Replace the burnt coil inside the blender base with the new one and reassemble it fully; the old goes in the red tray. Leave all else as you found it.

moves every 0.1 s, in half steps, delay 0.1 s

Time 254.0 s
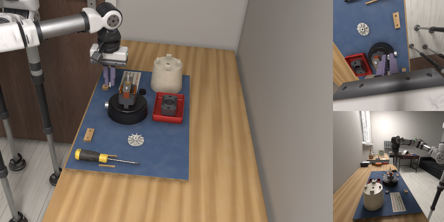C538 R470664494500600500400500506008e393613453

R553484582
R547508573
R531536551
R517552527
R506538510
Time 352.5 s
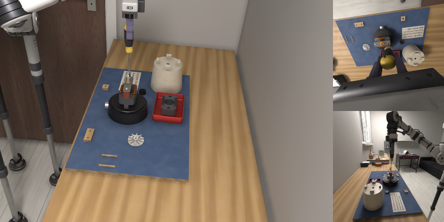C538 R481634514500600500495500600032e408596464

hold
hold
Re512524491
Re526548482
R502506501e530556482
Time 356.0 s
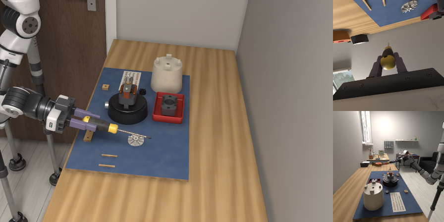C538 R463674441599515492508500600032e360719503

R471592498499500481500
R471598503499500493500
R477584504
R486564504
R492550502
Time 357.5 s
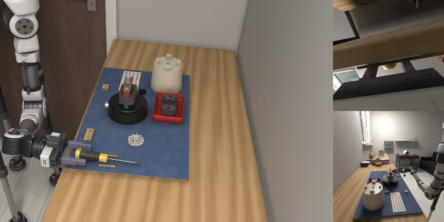C538 R456700441600505492508500600055e383729529

R500452500501500507500
R504460500501500514515
R510462499501500523500
R516458500502500530500
R522454501504500534500
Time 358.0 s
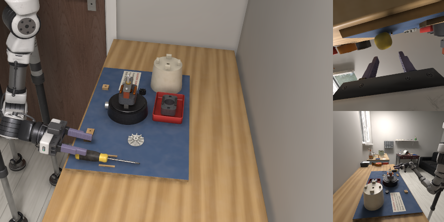C538 R458688441597522493508500600070e365724513

R529456502503500536500
R534460505503500536500
R537462507503502536500
R541468509503502536500
R543474512499498536500
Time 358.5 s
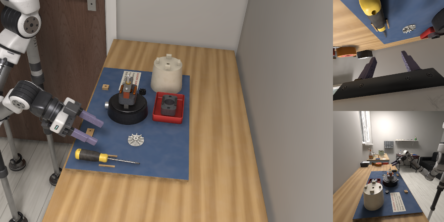C538 R468678443584554494508500600070e356703481

R546480516480482537500
R548488520461464538500
R547500523454452539500
R545510527456446540500
R544520528460442540500
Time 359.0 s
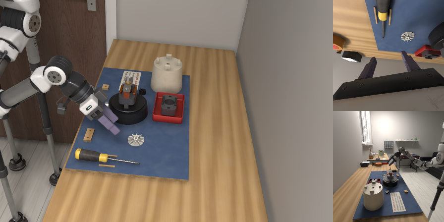C538 R480676449562578495471529591070e367677459

R540528531465440540500
R535534533467438539500
R530538532473436537500
R524542531477434538500
R519546531480434537500
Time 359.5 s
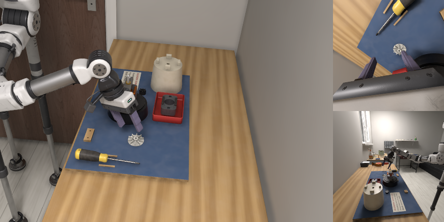C538 R489685458532595498417529548070e385659451

R514548533484432537500
R511548534491436536500
R507546529498458533500e562490507
R501540523501484528500e550502509
R500522513500498516500
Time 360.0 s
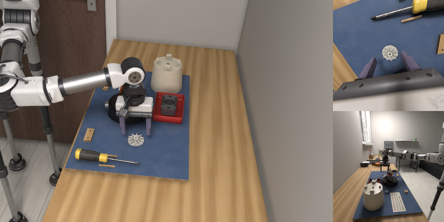C538 R492698466502600500400502504070e402654452

hold
R499500502
hold
R500502500
R500516500
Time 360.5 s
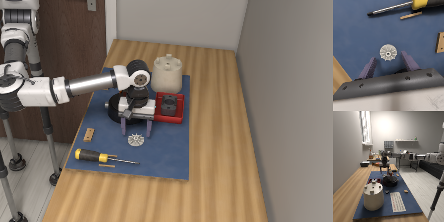C538 R492699466500600499400500505070e403654452

R500530500
R500536500
R500534500
R500520500
hold
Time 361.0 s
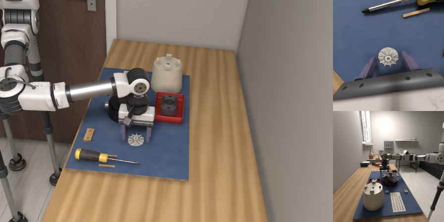C538 R492706466500600500400500505070e403658453

hold
R500502500502500501460
R500502500502500501460
R500502500500500500460
hold
hold
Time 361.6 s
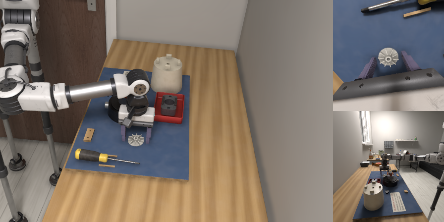C538 R492706466500600500400500505070e403658453

hold
hold
R500502500499500502460
R498502499499500502460
R498502499500500500490
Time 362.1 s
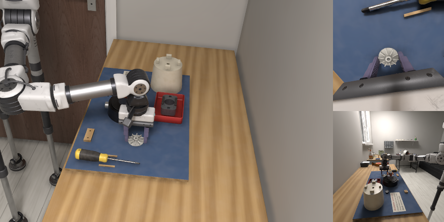C538 R492706466500600500400500505052e403658453

R498502499500500500490
R498502499500500500490
hold
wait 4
R499468502
R499432506e507448492
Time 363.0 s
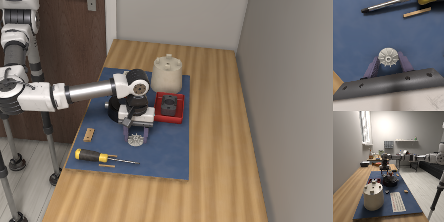C538 R492706466500600500400500505052e402657452

R498406517e503428490
R493402526e504416493
R491404534
R489406544
R485414556e502406505
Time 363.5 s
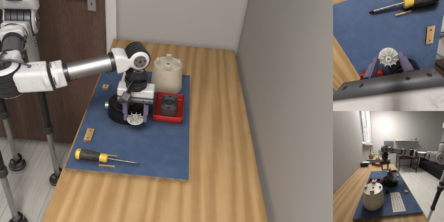C538 R490682473501600499400501505052e403638451

R483420564e496404507
R480428574e502418513
R479440580e503428515
R479454584e507442515
R478470586502502501500
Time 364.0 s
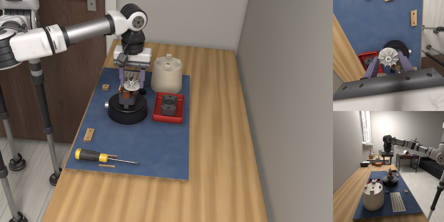C538 R485662492500600499400500505052e404616454

R482494566
R489514542
R496516520
hold
hold
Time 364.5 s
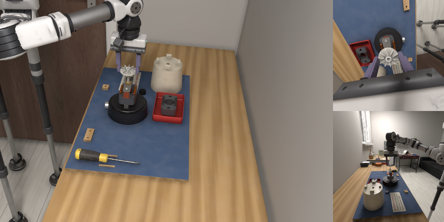C538 R481662504500600500400500506052e406615455

hold
R500510500
R500518500
R500524500
R500526500
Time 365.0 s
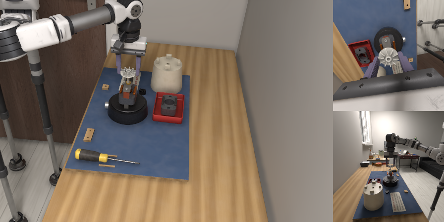C538 R481665504500600500400500506052e406617455

R500526500
R500524500
R500522500
hold
hold
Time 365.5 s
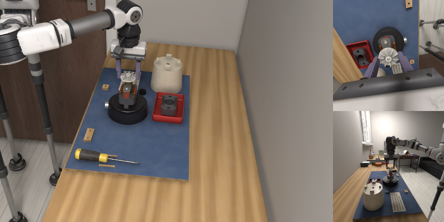C538 R481669505500600500400500506052e406618454

hold
R498522499
R498534499
R500538500
R501536498
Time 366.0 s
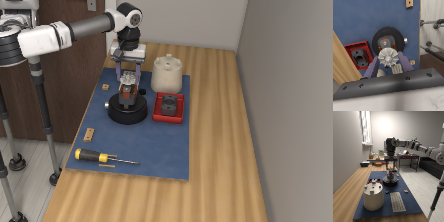C538 R481673505500600500400500506052e406620454

R500526500
hold
hold
R500512500
R500502500500500500514
hold
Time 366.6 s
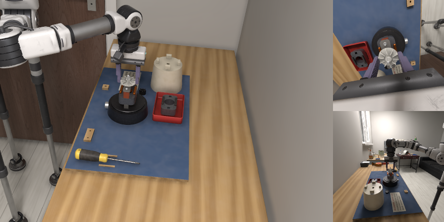C538 R481673505500600500400500506051e406620454

R500500500
hold
hold
hold
R500496500
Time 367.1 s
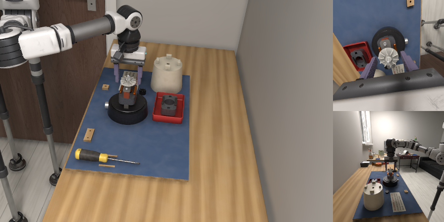C538 R481673505500600500400500506065e406620454

R500480500
R504464505
R518462521
R532472542500500500540
R549484565500500500540
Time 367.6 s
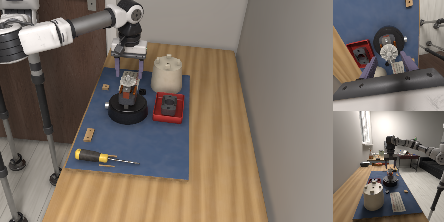C538 R483666508500600500400500506065e411616456

R561494581500500500540
R566500588500498500540
R566506588500498500533
R564508587
R564512587
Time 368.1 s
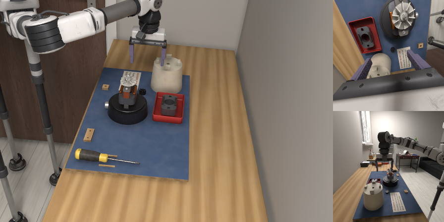C538 R499666530499600500400499505105e436614470

R564514587
R563516585
R551518569
R537518550
R521510525
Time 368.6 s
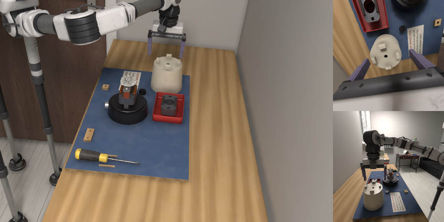C538 R514670551499600500400499505110e453616486

R507502508
hold
hold
R501516498
R501530498
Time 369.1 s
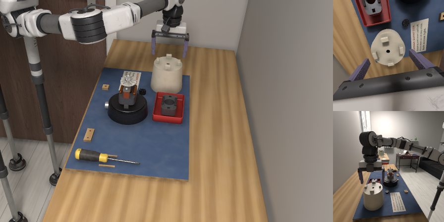C538 R516671553500600500400500505110e454617487

R501540498
R500538500
R500524500
hold
hold
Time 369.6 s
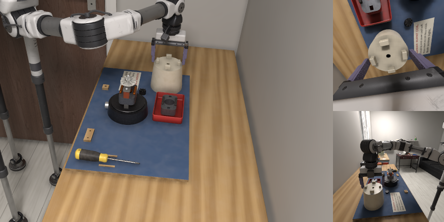C538 R516679553500600500400500505110e455620486

R500500500500500500460
R500500500500500500460
R500500500500500500460
R500500500500500500460
R500500500500500500490
R500500500500500500490
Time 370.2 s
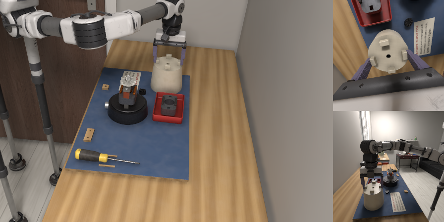C538 R516679553500600500400500505095e455620486

R500500500500500500490
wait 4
R497464496
R493428492
R484404480
R476402469
R468406458
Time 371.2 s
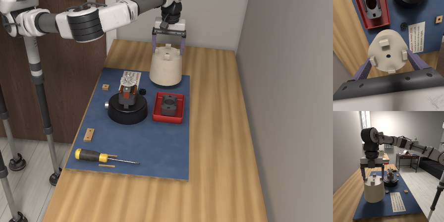C538 R513661549500600500400500505095e450611484

R463414448500502500500
R456422439
R450430434
R448440428
R444448424
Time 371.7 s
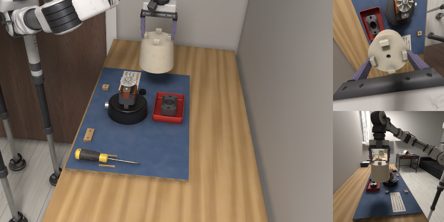C538 R501641532501600500400501505095e435603474

R443454421
R439462419
R438474418
R439486419
R453502436
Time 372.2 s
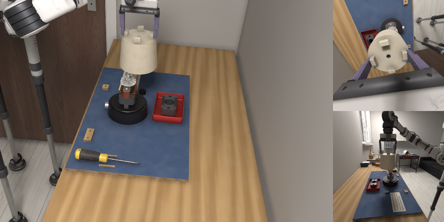C538 R485633510501600500400501505095e414603462

R468516455
R485516478
R495506493
hold
R500500500
R500504500
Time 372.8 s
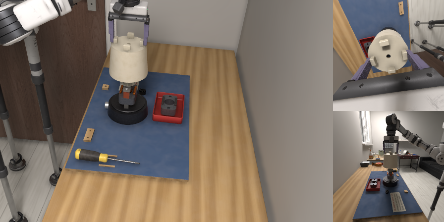C538 R481635504500600500400500505095e408606459

R500524500
R500548500
R500564500
R500570500
R500572500
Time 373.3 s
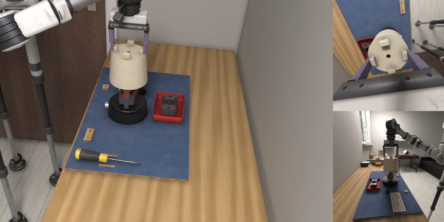C538 R481646504500600500400500505095e408612456

R500570500
R500566500
R500560500
R499544502
R499530502
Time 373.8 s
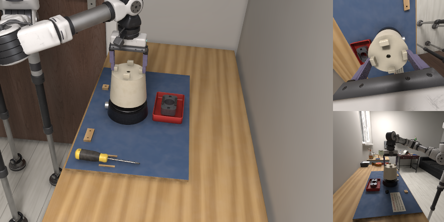C538 R481664504500600500400500505095e407620454

R500524500
R500524500
R500524500
R500534500
R501536498
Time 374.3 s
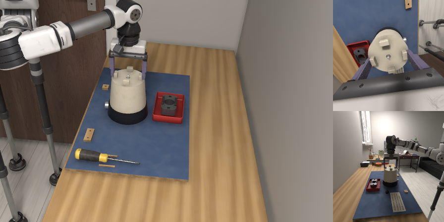C538 R481668504501600500400501506095e407622454

R500532500
R500520500
R500508500
R500506500
hold
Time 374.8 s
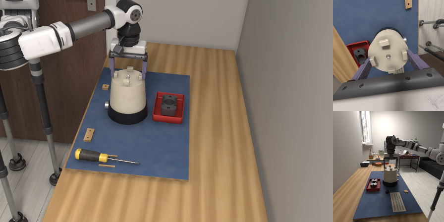C538 R481668504500600500400500506095e407621454

hold
R500500500
R500496500
R500494500
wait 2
R500496500
R500500500500500500513
hold
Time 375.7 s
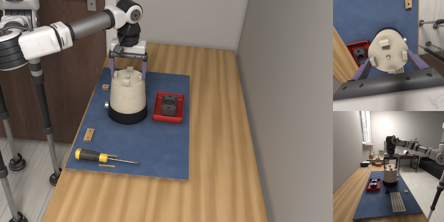C538 R481668504500600500400500506095e407621454

hold
hold
R500498500
R500478500
R502456505
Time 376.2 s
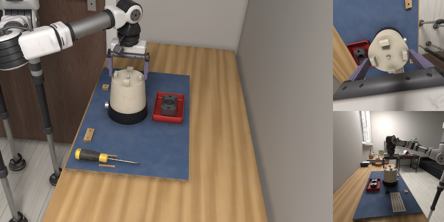C538 R481667504500600500400500506108e407620454

R510448528
R520456552500500500460
R529478575499498502460
R535504590500500500460
R533538589500500500460
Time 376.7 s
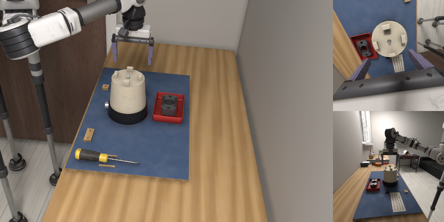C538 R487658519500600500400500505085e420614460

R528564577500500500460
R523584563500500500473
R518596546
R510602531
R506604519
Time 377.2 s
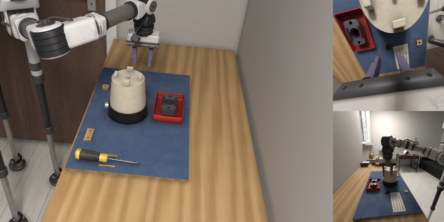C538 R492677534500600499400500505044e434622466

R503600511
R502586505
R501552503
hold
hold
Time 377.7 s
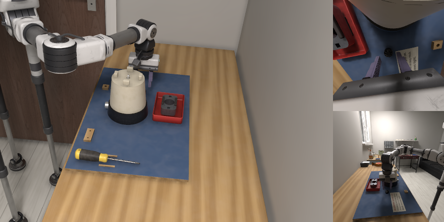C538 R493698537500600500400500505044e437630466

hold
hold
hold
R500518500
R498536499
R500542500
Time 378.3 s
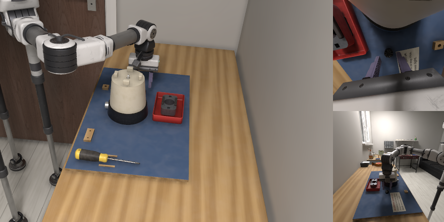C538 R493701536500600500400500505044e437632466

R500536500
R500522500
hold
hold
R500500500500500500460
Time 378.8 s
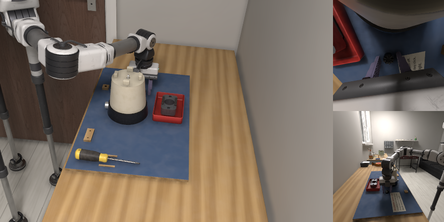C538 R493706536500600500400500505044e437634466

R500500500500500500460
R500500500500500500460
hold
R500500500500500500470
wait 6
R498460499
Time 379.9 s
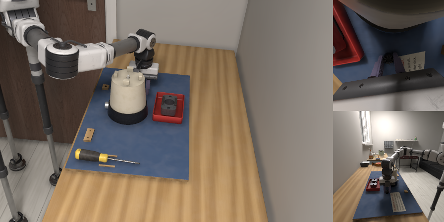C538 R493706536500600500400500505027e437634466

R499420497
R498398495e485456494
R498396492
R494396485
R493396480
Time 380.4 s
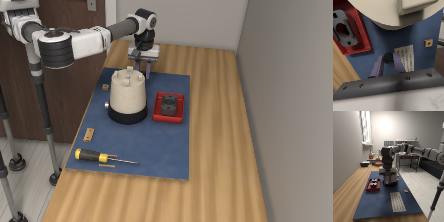C538 R492681534500600500400500505027e433622465

R489400471
R485406460502500501500
R479418443
R474434427
R467464414
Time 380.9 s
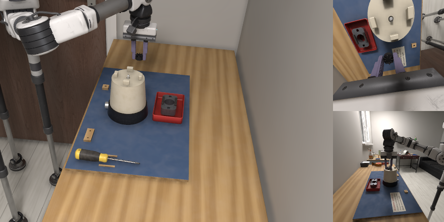C538 R487658521500600500400500505027e421613461

R467492411
R472516426
R481526447
R490520472
R496508491
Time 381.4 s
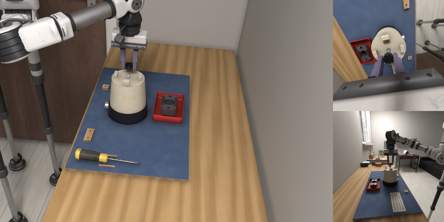C538 R481660504500600500400500505027e407617455

hold
hold
R500512500
R500524500
R500530500
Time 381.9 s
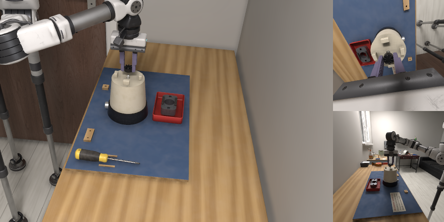C538 R481663504500600500400500505027e407619454

R500528500
R500526500
R500526500
R500534500
R500542500
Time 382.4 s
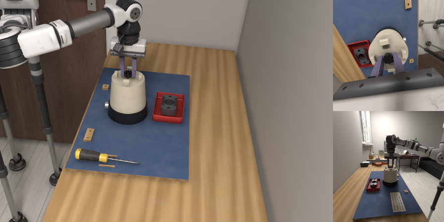C538 R481667504501600500400501505027e407621454

R500542500
R500530500
R500516500
R500504500
R500502500
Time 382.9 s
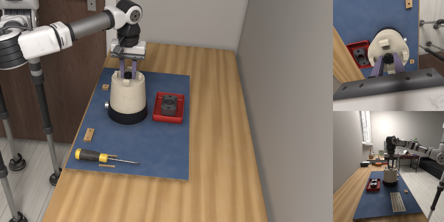C538 R481668504500600500400500505027e407621454

hold
hold
R500498500
R500496500
hold
hold
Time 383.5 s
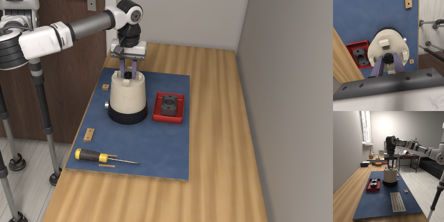C538 R481668504500600500400500505027e407621454

R500496500
R500498500
R500500500
R500502500500500500513
hold
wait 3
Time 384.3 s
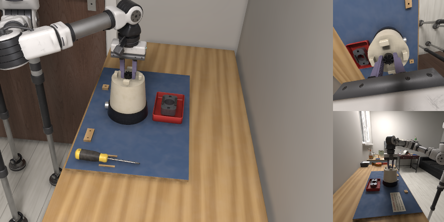C538 R481668504500600500400500505038e407621454

hold
R500488500
R500466500
R499444502
R495426504
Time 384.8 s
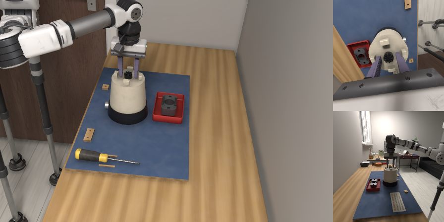C538 R481662504500600500400500505040e407618454

R483420514
R468426526
R460442535500500500540
R461462533500500500540
R471480523500500500540
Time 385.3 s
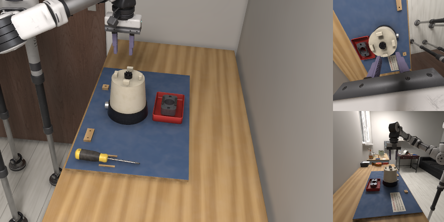C538 R474645510500600500400500505040e404609457

R487492511500500500540
R498498504502500501540
R500502500502500501540
R500502500500500500540
R500500500500500500530
